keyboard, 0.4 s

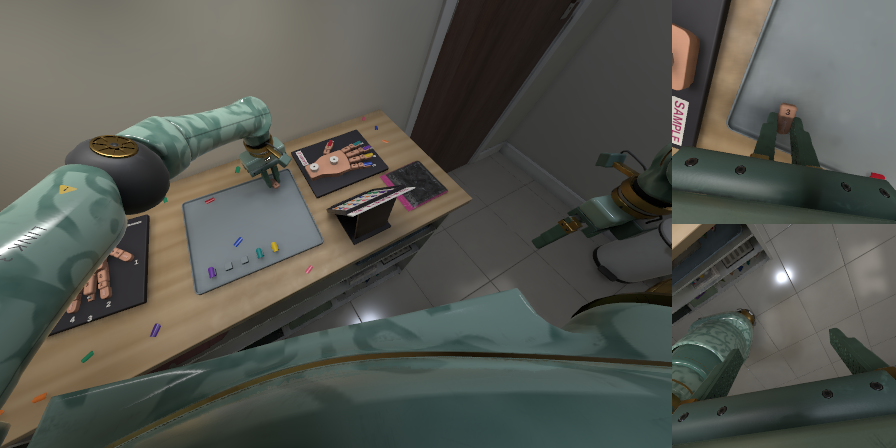R 476 416 206, 0 100 0, 98 0 21, 110. L -190 522 444, 0 100 0, -77 -1 -64, 17. Base. Camera 548, 0 87 49, 100 0 0

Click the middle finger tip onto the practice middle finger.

L> a15 r32 s15 e8 x17
